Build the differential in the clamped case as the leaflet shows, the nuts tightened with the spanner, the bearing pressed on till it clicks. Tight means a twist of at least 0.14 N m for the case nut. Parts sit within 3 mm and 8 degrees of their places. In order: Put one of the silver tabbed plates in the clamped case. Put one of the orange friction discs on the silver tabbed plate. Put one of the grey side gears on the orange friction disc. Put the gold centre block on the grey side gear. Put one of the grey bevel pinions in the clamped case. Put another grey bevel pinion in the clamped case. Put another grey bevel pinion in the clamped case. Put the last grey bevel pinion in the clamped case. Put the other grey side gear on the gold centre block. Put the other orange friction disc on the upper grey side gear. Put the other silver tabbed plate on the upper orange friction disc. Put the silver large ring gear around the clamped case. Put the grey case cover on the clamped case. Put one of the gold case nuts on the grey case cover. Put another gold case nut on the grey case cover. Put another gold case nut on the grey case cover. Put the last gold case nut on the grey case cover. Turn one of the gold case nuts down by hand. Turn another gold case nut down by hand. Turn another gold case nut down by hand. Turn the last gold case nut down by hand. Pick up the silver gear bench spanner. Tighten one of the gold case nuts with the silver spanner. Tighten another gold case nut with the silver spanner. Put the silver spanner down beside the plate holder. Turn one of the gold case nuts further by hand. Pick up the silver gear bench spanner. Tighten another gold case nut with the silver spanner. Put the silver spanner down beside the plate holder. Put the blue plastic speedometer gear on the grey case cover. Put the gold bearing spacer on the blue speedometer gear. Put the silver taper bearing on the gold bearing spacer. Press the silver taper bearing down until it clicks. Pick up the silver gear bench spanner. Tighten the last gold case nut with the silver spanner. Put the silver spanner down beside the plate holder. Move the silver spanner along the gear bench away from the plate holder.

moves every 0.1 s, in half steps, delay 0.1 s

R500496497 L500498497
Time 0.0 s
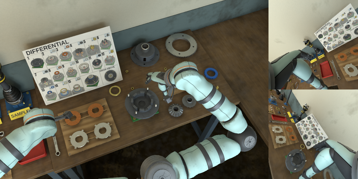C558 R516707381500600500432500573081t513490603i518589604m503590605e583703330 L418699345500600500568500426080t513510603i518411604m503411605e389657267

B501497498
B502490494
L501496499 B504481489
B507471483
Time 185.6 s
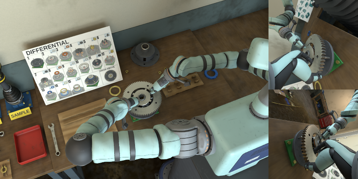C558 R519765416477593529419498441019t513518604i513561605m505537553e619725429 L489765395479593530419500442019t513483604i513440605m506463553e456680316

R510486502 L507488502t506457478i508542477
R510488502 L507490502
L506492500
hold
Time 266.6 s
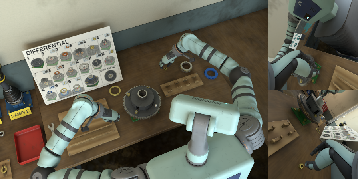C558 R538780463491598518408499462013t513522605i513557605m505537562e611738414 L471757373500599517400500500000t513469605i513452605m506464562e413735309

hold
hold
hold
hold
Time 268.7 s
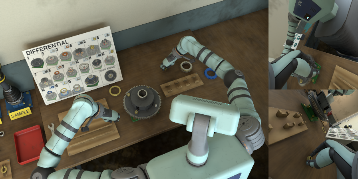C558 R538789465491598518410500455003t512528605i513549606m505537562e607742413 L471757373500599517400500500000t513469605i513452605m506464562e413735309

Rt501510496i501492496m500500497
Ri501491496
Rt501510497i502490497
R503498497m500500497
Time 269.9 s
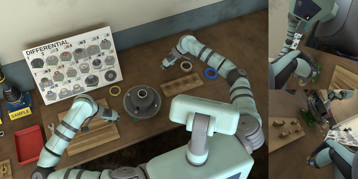C558 R536781457490598518413500450003t512528605i513549606m505537555e613739413 L471757373500599517400500500000t513469605i513452605m506464562e413735309

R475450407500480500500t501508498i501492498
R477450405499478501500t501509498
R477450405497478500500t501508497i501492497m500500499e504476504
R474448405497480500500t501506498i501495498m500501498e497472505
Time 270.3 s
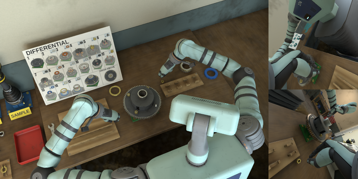C558 R531771437487598517422500438000t513534604i514544604m505537556e617735413 L471757373500599517400500500000t513469605i513452605m506464562e413735309

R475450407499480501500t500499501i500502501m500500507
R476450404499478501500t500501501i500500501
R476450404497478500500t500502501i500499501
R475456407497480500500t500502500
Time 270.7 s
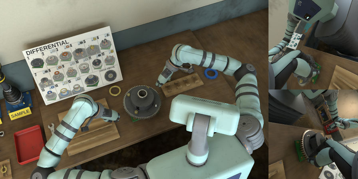C558 R525760417485598515432501427000t513534604i514545605m505537562e615730414 L471757373500599517400500500000t513469605i513452605m506464562e413735309

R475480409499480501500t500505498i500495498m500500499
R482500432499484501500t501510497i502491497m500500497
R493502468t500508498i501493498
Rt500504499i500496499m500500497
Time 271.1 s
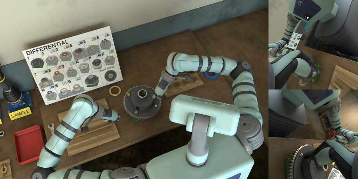C558 R521757401483598512442500419000t513535604i514544605m505537560e610729415 L470757373500599517400500500000t513469605i513452605m506464562e413735309

Rt500504498i500495498m500500497
R504494502500502500500t501503499i501497499m500500498
R507486507500504500500t501498499i500504500m500500501
R513484523500510500500t500490500i499513501m500500504
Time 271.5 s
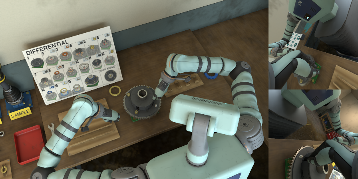C558 R521757401483598512441500419000t512533605i514542605m505537557e611729415 L471757373500599517400500500000t513469605i513452605m506464562e413735309

R527492551500520500500t500487500i498517501m500500505
R538506573500526500500t500489500i499513499
R542526580500530500500
R541540582501530501500t500498500
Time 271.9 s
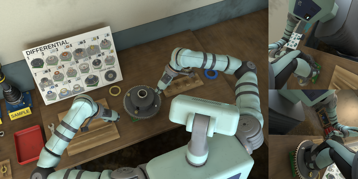C558 R527757414485598514429499430013t513521605i513557606m505537562e619729413 L471757373500599517400500500000t513469605i513452605m506464562e413735309

R538546579503530500500
R537548574501530499500
R537550574501528499500
R537550574501528499500
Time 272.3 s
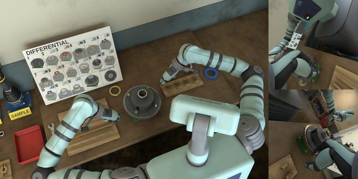C558 R535768431489598517415499447015t513520605i513558605m505537563e625734410 L471757373500599517400500500000t513469605i513452605m506464562e413735309

R534548571500528500500t500501500i500499500
R529542560501524501500
R518534535503514500500
R508524515501506499500
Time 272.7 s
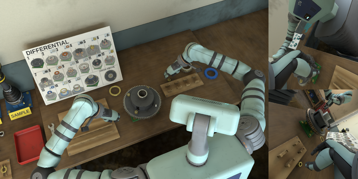C558 R542779446492598519407499464014t513521605i513558605m505537563e627739408 L471757373500599517400500500000t513469605i513452605m506464562e413735309

R503510503
hold
hold
hold
hold
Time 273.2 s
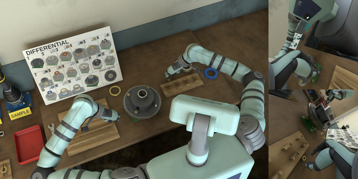C558 R543781447493598519406500465014t513521605i513558605m505537563e627739408 L471757373500599517400500500000t513469605i513452605m506464562e413735309

R499506496501504501500
R496518493501508501500
R496524493500508500500
R497524494500506500500
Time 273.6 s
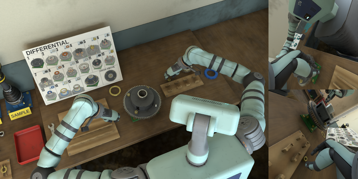C558 R542785446493598520405500469014t513521605i513558605m505537563e627741408 L471757373500599517400500500000t513469605i513452605m506464562e413735309

R499520496500504500500
R500516497
hold
R500500497
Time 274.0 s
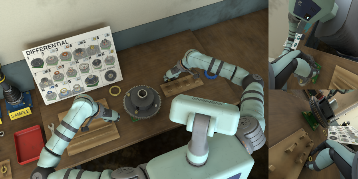C558 R542789446494598520404500471014t512521605i513558605m505537563e627743407 L471757373500599517400500500000t513469605i513452605m506464562e413735309

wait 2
Rt501504500i500498500
Rt501506500i500496500
hold
Rt501506499i500496500
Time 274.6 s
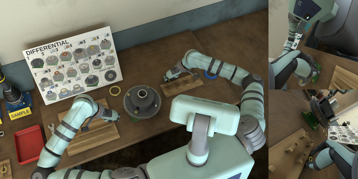C558 R542789446494598520404500471009t512524605i513555605m505537563e627743407 L471757373500599517400500500000t513469605i513452605m506464562e413735309

Rt500506499i500496500
Rt500506500i500496500
Ri500495500
Rt500501499i500498499
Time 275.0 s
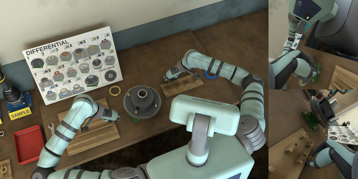C558 R542789446494598520404500471003t512529605i513552606m505537563e627743407 L471757373500599517400500500000t513469605i513452605m506464562e413735309

Rt501505498i501494498m500500498
Rt502509497i502491497m500500497
hold
Rt501509497i501491497m500500497
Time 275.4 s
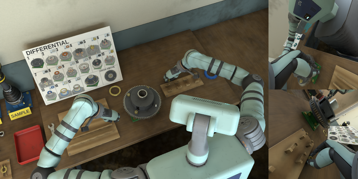C558 R542789446494598520404500471002t513529604i514551605m505537560e627743407 L471757373500599517400500500000t513469605i513452605m506464562e413735309

hold
Rm500500497
Rt500505498i501494498
R501496499t500503499i501496499m500500497
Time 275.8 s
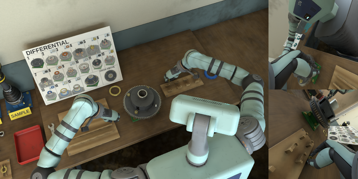C558 R542789446494598520404500471002t513529604i513551605m506537557e627743407 L471757373500599517400500500000t513469605i513452605m506464562e413735309

R501486499
R500472497m500500499
R495454486500496500500m500500501
R489440472500490500500
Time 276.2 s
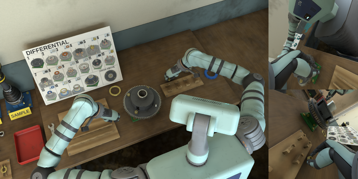C558 R541784445494598520405500470003t512529604i514551605m506537556e628741408 L471757373500599517400500500000t513469605i513452605m506464562e413735309

R479438449500480500500
R469444426500470500500
R465446416500466500500
R462448413500464500500t501506499i500494499
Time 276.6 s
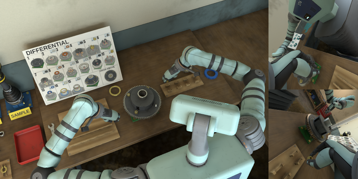C558 R535771431490598519412500452003t512529604i514551605m506537556e626735410 L471757373500599517400500500000t513469605i513452605m506464562e413735309

R464450412500464500500i500494498m500500499
R464450412499464501500t501507498i501493498m500500498
R464448412497464500500t501508497i501492497
R462452413497464500500t501510497i501491497m500500498
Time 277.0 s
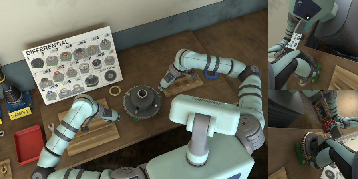C558 R527761412486598515428500430002t513529604i513550605m506537555e618731413 L471757373500599517400500500000t513469605i513452605m506464562e413735309

R466474420500468500500t501509497
R473500433500474500500
R485518462499484501500t501506498i501494498
R496526487t501504499i501497499m500500501
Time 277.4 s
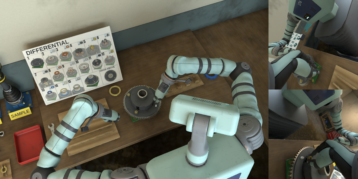C558 R521760398483598512443500418002t513529604i513550605m506537554e610731415 L470757373500599517400500500000t513469605i513452605m506464562e413735309

R503518497m500500502
Rt500504499
R501498499i500496499m500500502
hold
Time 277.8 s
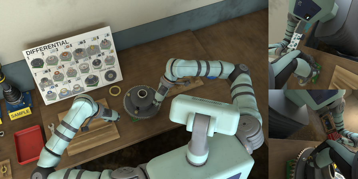C558 R521762398483598512443500418003t513529604i513551605m506537556e610733415 L471757373500599517400500500000t513469605i513452605m506464562e413735309

hold
hold
R501506499
R502514496
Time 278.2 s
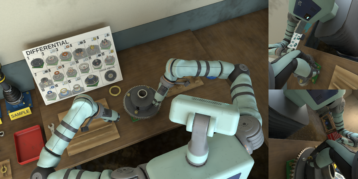C558 R520763398483598512443500418003t513529604i513551605m506537556e610734414 L471757373500599517400500500000t513469605i513452605m506464562e413735309

R502512496
R501510499
R501510499
R501508499
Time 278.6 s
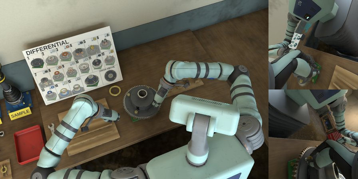C558 R520766398483598512443500418003t513529604i513551605m506537556e610736414 L471757373500599517400500500000t513469605i513452605m506464562e413735309

R501506499
R501506499
hold
hold
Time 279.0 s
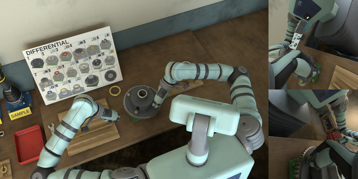C558 R520768398483598512443500418005t512527605i513552606m506537556e610737414 L471757373500599517400500500000t513469605i513452605m506464562e413735309

hold
Rt500502500i500498500
Rt499500500i500499500
Rt500499500i500501500
Rt500498500i500502500
Rt500498500i500503500
Rt500497500i500503500
Rt501496500i500503500m500500502
Ri500503500m500499503
Rt500498500m500499504
Rt500499500
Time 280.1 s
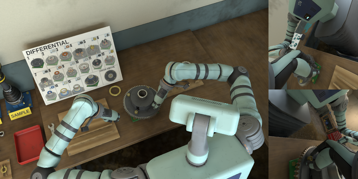C558 R520768398483598512443500418011t513523605i513556606m506537559e610737414 L471757373500599517400500500000t513469605i513452605m506464562e413735309

hold
Rm499500502
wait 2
R503486497 L515500502500506500500
R505476493500498500500 L534504508500514500500
